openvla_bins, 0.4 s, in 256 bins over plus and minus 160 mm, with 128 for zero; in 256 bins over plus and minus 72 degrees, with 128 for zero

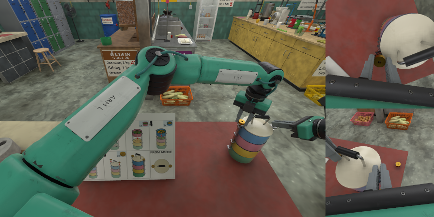R 471 62 577, -36 -2 93, 90 -27 34, 5. L 336 52 589, 0 78 63, 76 41 -50, 24. Base. Camera 643, 0 -78 -63

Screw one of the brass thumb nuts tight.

128 128 128 128 128 128 0 127 128 127 128 189 177 0 128 128 128
